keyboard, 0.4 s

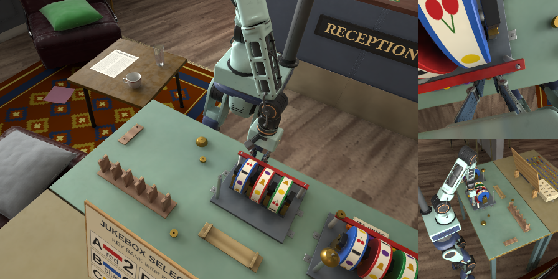R 213 817 590, 1 100 -1, -85 1 53, 23. Base. Camera 855, 4 76 65, 100 -5 0

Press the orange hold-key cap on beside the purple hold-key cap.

> f10 x22
